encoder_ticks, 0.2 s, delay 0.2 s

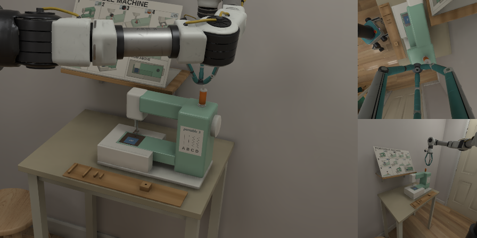R joints 75 86 -67 77 -93 98 -122, 430 -615 1172, -1 0 -100, 39 -92 0, 20, tips 0 -16 199, 14 8 200, -14 8 200. Torso joints 534. Base. Camera -945 -427 1757, 88 -8 -47, -6 -100 6
2901,3029,1288,2927,989,3163,657,20,0,-16,199,14,8,200,-14,8,200,534,0,0,2048

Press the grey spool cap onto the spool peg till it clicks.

2909,2989,1295,2850,959,3168,615,5,0,-6,196,1,1,194,-1,1,194,534,0,0,2048
